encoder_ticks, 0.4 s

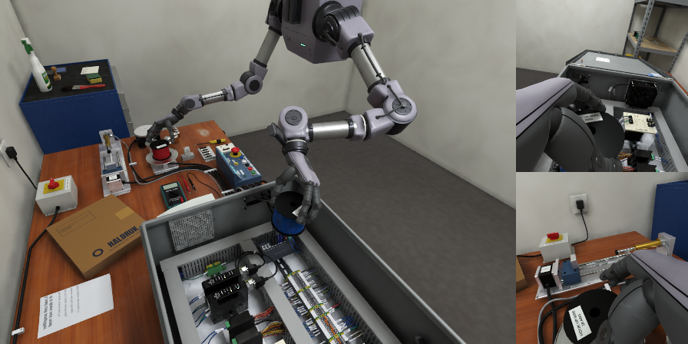R joints 22 -1 63 19 -32 29, 662 -198 107, 33 58 -74, 89 -46 4, 96, tips 15 -12 123, 26 104 125, 5 106 126, -16 106 122, -40 102 103. L joints -14 58 109 1 -88 149, 426 642 324, 61 29 -73, 43 -91 0, 68, tips 15 -13 124, 25 -95 126, 5 -97 125, -15 -97 121, -37 -91 108. Torso joints 562. Base. Camera 674 1095 803, -29 -75 -59, -93 36 0
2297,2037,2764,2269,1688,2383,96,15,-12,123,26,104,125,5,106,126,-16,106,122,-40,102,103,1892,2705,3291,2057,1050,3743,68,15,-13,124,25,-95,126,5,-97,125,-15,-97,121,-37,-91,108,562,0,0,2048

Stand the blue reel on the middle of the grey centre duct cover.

2294,2039,2772,2273,1682,2382,96,15,-12,123,26,106,125,5,106,126,-16,106,122,-39,103,103,1892,2707,3292,2059,1048,3743,53,18,-47,117,28,-78,127,3,-79,124,-17,-88,122,-37,-91,109,562,0,0,2048
